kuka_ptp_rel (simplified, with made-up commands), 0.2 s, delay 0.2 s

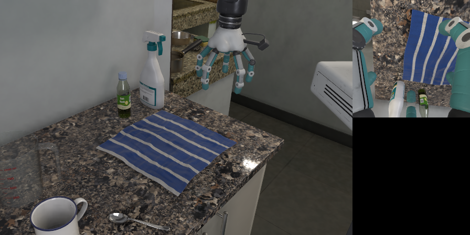R joints -56 23 116 0 41 -34, 322 389 201, 0 0 -100, 0 100 0, 131, tips 0 -74 147, 69 -23 147, 43 59 147, -43 59 147, -69 -23 147. Torso joints 835. Camera -525 635 583, 85 -12 -51, -11 -99 4

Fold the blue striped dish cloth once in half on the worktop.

PTP_REL {A1 -0.27, A2 3.76, A3 1.97, A4 0.01, A5 -5.74, A6 0.25}
GRIP(101.9)
SET_thumb({thumb_x 0.0, thumb_y 4.4, thumb_z 0.0})
SET_index({index_x -6.0, index_y 1.4, index_z 0.0})
SET_middle({middle_x -4.7, middle_y -5.5, middle_z 0.0})
SET_ring({ring_x 4.7, ring_y -5.5, ring_z 0.0})
SET_little({little_x 7.0, little_y 1.4, little_z 0.0})
